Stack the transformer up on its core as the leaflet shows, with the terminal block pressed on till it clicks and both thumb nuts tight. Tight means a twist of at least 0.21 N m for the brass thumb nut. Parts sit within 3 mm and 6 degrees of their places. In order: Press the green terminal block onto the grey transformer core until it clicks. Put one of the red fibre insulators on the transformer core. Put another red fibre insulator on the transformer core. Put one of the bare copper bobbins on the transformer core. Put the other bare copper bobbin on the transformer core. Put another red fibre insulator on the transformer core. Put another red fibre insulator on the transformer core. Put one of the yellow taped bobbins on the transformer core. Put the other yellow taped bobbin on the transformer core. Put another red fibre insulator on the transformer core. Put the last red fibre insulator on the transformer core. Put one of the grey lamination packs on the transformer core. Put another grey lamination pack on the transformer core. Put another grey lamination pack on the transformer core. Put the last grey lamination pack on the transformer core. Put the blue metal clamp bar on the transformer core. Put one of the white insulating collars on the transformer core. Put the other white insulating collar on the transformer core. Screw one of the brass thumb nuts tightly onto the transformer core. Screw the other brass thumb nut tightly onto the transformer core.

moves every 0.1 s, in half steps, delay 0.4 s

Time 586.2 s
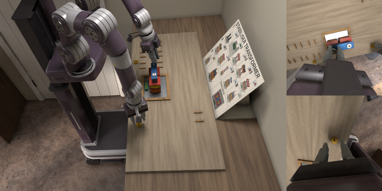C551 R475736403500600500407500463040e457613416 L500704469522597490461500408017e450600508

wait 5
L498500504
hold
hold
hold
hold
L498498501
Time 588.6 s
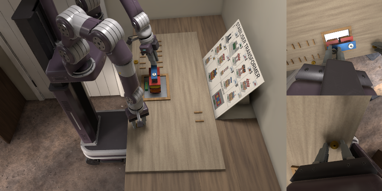C551 R475746403499600500407499462040e461621413 L499708469523597490461500408017e450602507

hold
hold
hold
R498498501500500500460 L497498502500500500523
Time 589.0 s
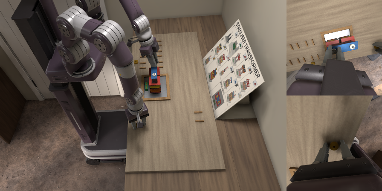C551 R475748403499600500407499462040e462622413 L499712469523597490461500408017e451604506

hold
hold
hold
L498496504
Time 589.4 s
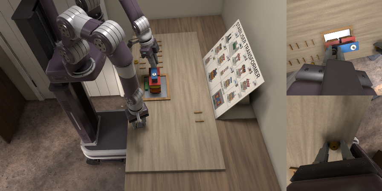C551 R475748403499600500407499462040e462622413 L499713469523597490461500408017e452605506

L493484510
L489472518498496501500
L480476527497482502500
L478488534494470505500
L480498530493464508500
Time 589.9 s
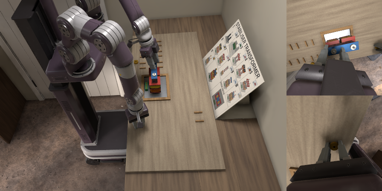C551 R475748403499600500407499462027e462622413 L498712469523597490461500408040e452604506

L483500525493462508500
L484502522495462506500
L485502521495464506500
L484504522495464506500
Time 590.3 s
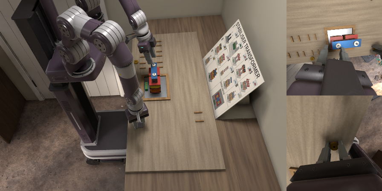C551 R475748403499600500407499462027e462622413 L495709475522597490475495403040e448600510

L484504522495462506500
L485504521495462506500
L485504521495462506500
L485506521495462506500
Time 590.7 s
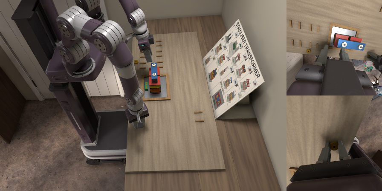C551 R475748403499600500407499462027e462622413 L492709479519598491503490400040e447599512

L485506521496464505500
L484506522496464505500
R498496504 L484506522495462506500
R499482506 L485506521495462506500
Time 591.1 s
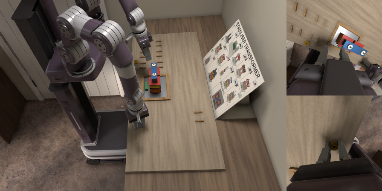C551 R475748403499600500407499462027e462622413 L490710483517598492528488405040e447599514

R502464513 L487506519496462505500
R508442529 L485508521496462505500
R517430547 L484510522496462505500
R522426563 L485508521496462505500
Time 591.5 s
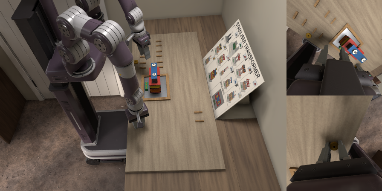C551 R475747403499600500407499462027e462622413 L486712487514599493557486419040e446599515

R525428576 L487508519498462504500
R526432580 L487508519498464504500
R527434582 L486510518498464504500
R527434582 L486510518498462504500
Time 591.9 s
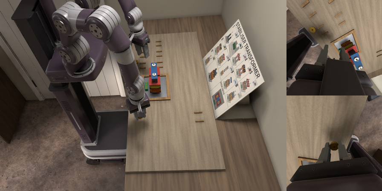C551 R478735410499600499407499462027e459613420 L484715491512599494578487438040e446599517

R529434583 L486510518498462504500
R529438583 L486510518498462504500
R530446582 L486512518499462506500
R528458576504502499500 L487512519499462506500
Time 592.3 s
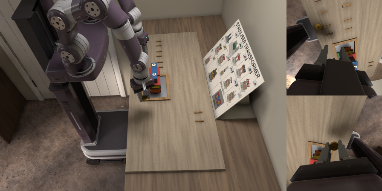C551 R484721426499600499407499462027e455602434 L481717495510599496592489462040e446600517

R524472569 L487512517498462504500
R521482559503500500500 L487510517498462504500
R515488548 L487510517500462503500
R512492533 L487512517500462503500
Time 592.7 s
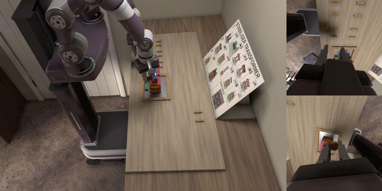C551 R491709443499600499407499462027e450595444 L479719498508600497599492490040e447601518

R505496521 L486512515500462503500
L486512515501462504500
R500498503 L486512518501462504500
R498498501 L486512518501462504500
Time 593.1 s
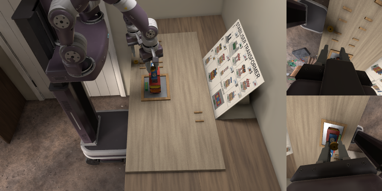C551 R495705454499600500407499462027e450594449 L477722502506600498598495518040e448602519

L487512517500462503500
L487516517501462502500
L484522519502464503500
L484530519501474502500
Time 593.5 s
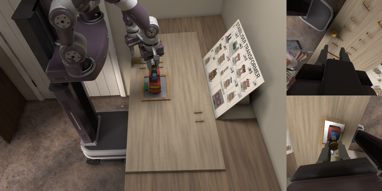C551 R496705456499600500407500463027e451594450 L474725505503600499589498545040e450603519

L485536521500486500500
Re500498500 L489530513e510526500
L495520506
L497508502500500500500
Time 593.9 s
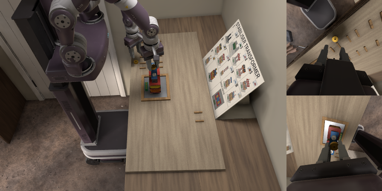C551 R496705456499600500407500462027e451594450 L471729509501600500574500567040e452605519

hold
hold
hold
hold
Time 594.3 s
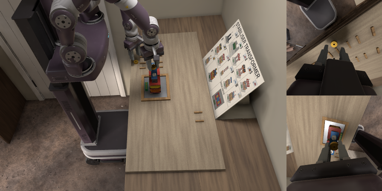C551 R496705456499600500407500462027e451594450 L470735511501600500571500570040e454610519

hold
L499500498
hold
hold
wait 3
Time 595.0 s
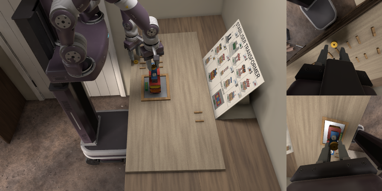C551 R496705456499600500407500462027e451594450 L470736511500600500571500570040e455611519

hold
R499504496
R501510492
R502512489
R500512490
R500512493
R499510496
R499508498
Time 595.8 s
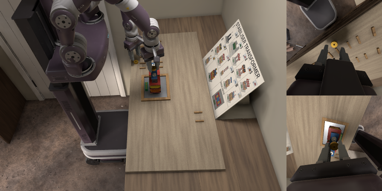C551 R496707455499600501407499463027e452595450 L470736511500600500571500570040e455611519

R498508501
R498510501
R497510500
hold
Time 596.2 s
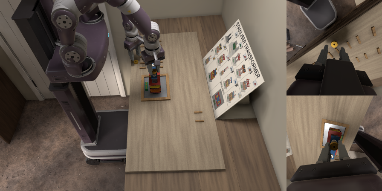C551 R496709453499600501407499462027e454596449 L470736511500600500571500570040e455611519

R498500501
hold
hold
R498500501499544498500
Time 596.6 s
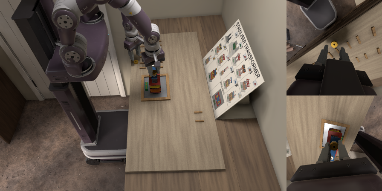C551 R496712453499600500407499462027e456598449 L470736511500600500571500570040e455611519

R498500501499588498500 L498498501
R498500501500606500500
R498500501500608500500
R497500500500608500500
R497500500500608500500
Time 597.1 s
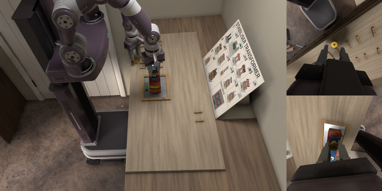C551 R496712453500600500404500474027e456598449 L470736511500600500571500570040e455611519

R497500500498608501500
R497500500500608500500
R498500501500608500500
R498500501500608500500
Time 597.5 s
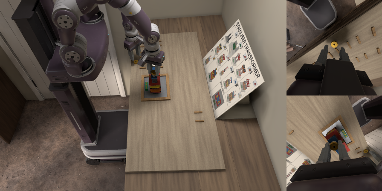C551 R496712453500600500413500550027e456598449 L470735511500600500571500570040e455611519

R497500502500608500500
R497500502500610500500
R497500502500608500500
R497500502498608501500
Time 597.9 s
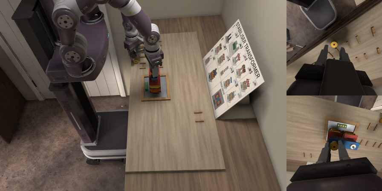C551 R497712453500600500475500597027e456598449 L470736511500600500571500570040e455611519

R497500502498608501500
R497500502500608500500
R497500502500608500500
R497500502500610500500
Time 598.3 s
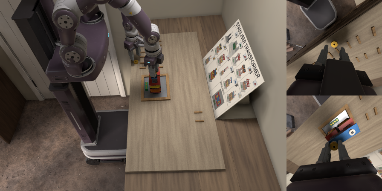C551 R497712453500600500552500586027e456598449 L470736511500600500571500570040e455611519

R497500502500608500500
R498500501500608500500
R498500501498608501500
R498500501498608501500
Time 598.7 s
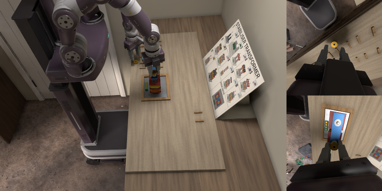C551 R496712453499600500597500523027e456598449 L470736511500600500571500570040e455611519

R498500501500608500500
R498500501500602500500
R498500501500564500500
R498500501500524500500
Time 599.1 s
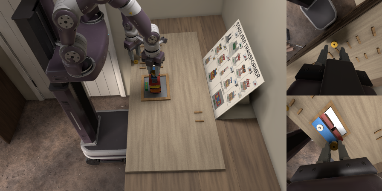C551 R496712453499600500584501446027e456598449 L470735511500600500571500570040e455611519

hold
hold
R498502501500498500510
R498502501500498500507
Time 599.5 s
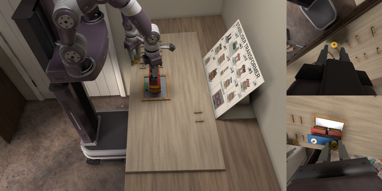C551 R496712453499600500533500406027e456598449 L470735511500600500571500570040e455611519

hold
R498498501
R498496501500492500500
R498496501500454500500
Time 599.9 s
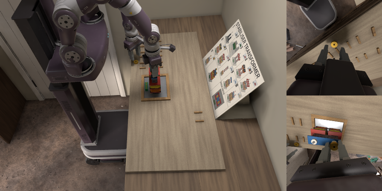C551 R496712453499600500531500405027e456598449 L470735511500600500571500570040e455611519

R498498501502412499500
R497498500502392499500
R497498500502388499500
R497498500500386500500
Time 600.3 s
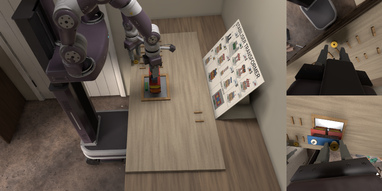C551 R496712453499600500534501406034e456598450 L470736511500600500571500570040e455611519

R498498501500386500500
R498498501502388499500
R498498501502388499500
R497498500502386499500
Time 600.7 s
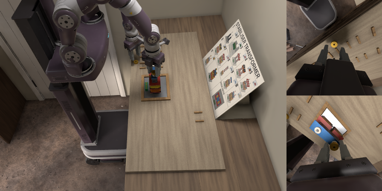C551 R496712453499600501587501451034e456598449 L470736511500600500571500570040e455611519

R497498500500386500500
R497498500500388500500
R498498501500388500500
R498498501502388499500
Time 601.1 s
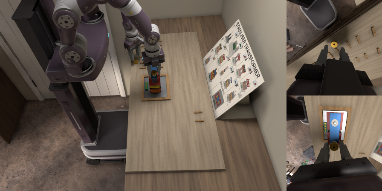C551 R497712453499600501598500522034e456598449 L470736511500600500571500570040e455611519

R498500501502386499500
R497500500500386500500
R497498500500388500500
R498498501500388500500
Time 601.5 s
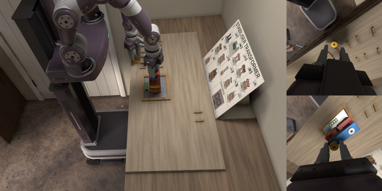C551 R496712453499600500540500591034e456598449 L470736511500600500571500570040e455611519

R498498501502386499500
R496498501502386499500
R497498500500388497500
R498498501499388498500
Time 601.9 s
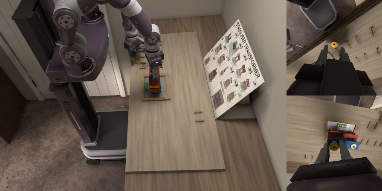C551 R496712453499600501459499591034e456598449 L470736511500600500571500570040e455611519

R498498501500388500500
R497498500500386500500
R497498500502386499500
R498498501502388499500
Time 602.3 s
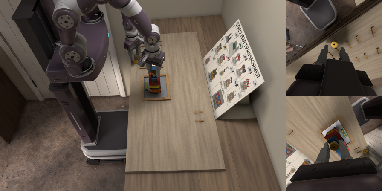C551 R496712453499600501405499531034e456598449 L470736511500600500571500570040e455611519

R498498501502388499500
R497498500502386499500
R497498500502394499500
R498498501499434498500
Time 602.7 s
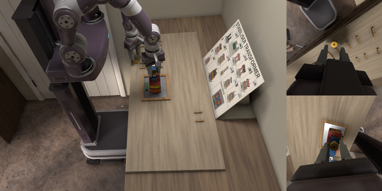C551 R496712453499600500413499451034e456598449 L470736511500600500571500570040e455611519

R498498501499476498500
hold
hold
hold
